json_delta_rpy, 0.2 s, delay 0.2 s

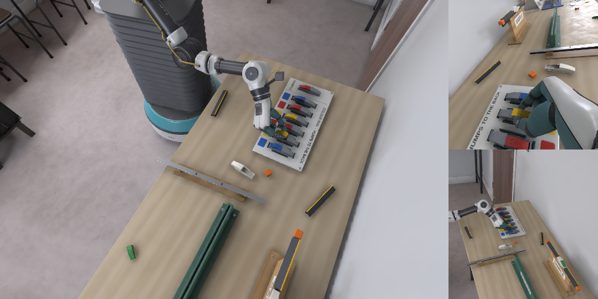R 672 -505 51, 74 -8 -67, -21 -97 -12, 4, tips 15 31 124, 16 56 126, 6 45 63, -10 42 56, -22 42 51. Base. Camera 638 -985 825, -16 42 -89, 96 29 -4

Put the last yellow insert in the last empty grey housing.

{"arm": {"position": {"x": 0.4, "y": -2.9, "z": -1.9}, "rotation": {"roll": -0.7, "pitch": -0.1, "yaw": -0.5}, "grip": 0.00}}
